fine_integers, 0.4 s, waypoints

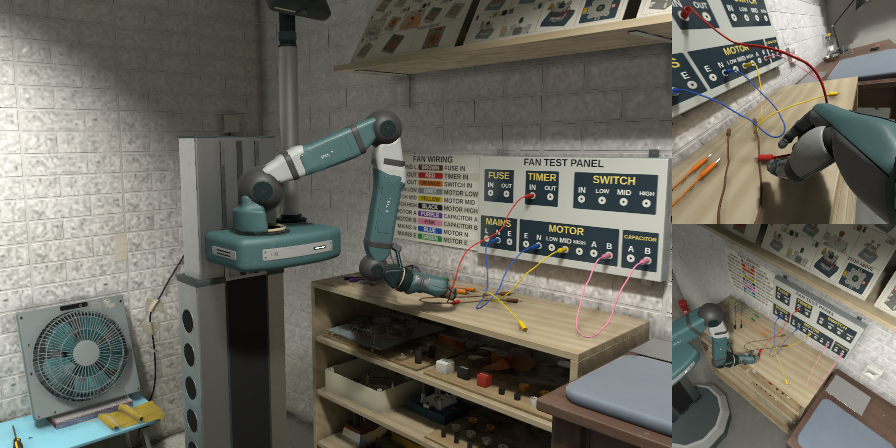R 264 456 38, -19 83 -52, 97 22 0, 12, tips 15 28 124, 15 66 125, 6 44 74. Base. Camera 1320 -799 457, -77 63 -14, 64 77 -1
26414,45607,3798,-13803,-17365,-7812,1229,1504,2754,12439,1514,6580,12536,574,4386,7402,0,0,0

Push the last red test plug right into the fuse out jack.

26689,47977,3072,-13683,-17428,-7739,18,1515,3578,12444,1630,5708,12550,566,4367,7472,1,0,1
